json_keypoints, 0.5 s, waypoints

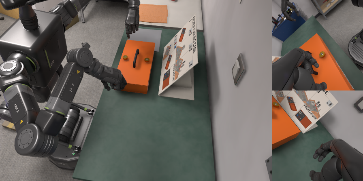R 428 -144 201, 0 0 -100, 94 35 0, 30, tips 15 24 125, 24 69 126, 6 69 125, -10 40 66, -21 39 60. L 410 305 171, 0 -1 -100, 0 100 -1, 26, tips 15 -18 125, 15 -76 125, 6 -43 74, -10 -40 66, -21 -39 59. Base. Camera 620 -692 862, -11 63 -77, 99 17 0
{"right": {"points": [428.2, -143.7, 321.2, 405.0, -152.3, 201.2, 451.9, -135.0, 201.3], "thumb": [14.7, 24.1, 124.5], "index": [24.1, 69.0, 125.7], "middle": [5.9, 69.2, 125.3], "ring": [-9.7, 40.1, 66.2], "little": [-21.2, 39.0, 59.6]}, "left": {"points": [409.6, 305.3, 291.3, 410.1, 327.6, 171.1, 410.0, 281.6, 171.4], "thumb": [15.0, -18.5, 124.7], "index": [15.0, -75.7, 125.3], "middle": [6.1, -43.3, 73.7], "ring": [-9.7, -40.0, 65.9], "little": [-21.2, -38.6, 59.1]}, "base": [0.0, 0.0, 0.000]}

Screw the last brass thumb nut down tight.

{"right": {"points": [427.8, -148.8, 322.5, 404.1, -157.9, 202.6, 451.0, -140.7, 202.4], "thumb": [14.9, 24.0, 124.8], "middle": [5.9, 69.3, 125.3], "ring": [-9.7, 40.1, 66.4], "little": [-20.7, 39.0, 59.2]}, "left": {"points": [412.2, 387.1, 304.0, 403.8, 408.1, 183.9, 420.8, 365.5, 184.0], "thumb": [15.6, -18.6, 124.7], "index": [14.9, -75.3, 125.2], "middle": [6.1, -43.2, 73.3], "ring": [-9.7, -39.9, 65.9], "little": [-21.0, -38.5, 58.9]}, "base": [-0.1, -0.1, 0.000]}
